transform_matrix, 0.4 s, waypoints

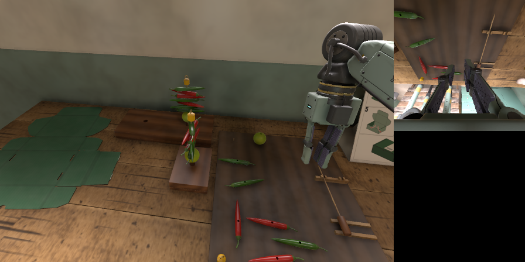R 589 -219 1012, -30 0 -96, 4 -100 -1, 21. Base. Camera 240 12 1358, 75 11 -65, 15 -99 0
matrix: 0.955 0.041 -0.295 0.589 0.041 -0.999 -0.003 -0.219 -0.295 -0.009 -0.955 1.012; gripper: 0.021
base: 0.000 0.000 0.000

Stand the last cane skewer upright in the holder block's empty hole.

matrix: 0.941 0.007 -0.339 0.544 0.008 -1.000 0.000 -0.306 -0.339 -0.003 -0.941 0.929
